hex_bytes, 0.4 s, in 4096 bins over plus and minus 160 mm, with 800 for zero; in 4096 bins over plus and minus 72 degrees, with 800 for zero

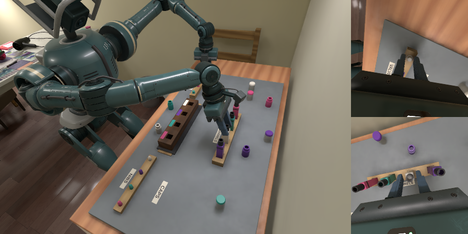R 118 504 477, 30 94 -15, -44 0 -90, 33. L 99 554 938, -1 100 0, 96 1 -28, 22. Base. Camera 604, -7 67 74, 99 11 0

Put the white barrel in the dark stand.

7C57FB8B5800800800B3780280080E800800800FFF800800800
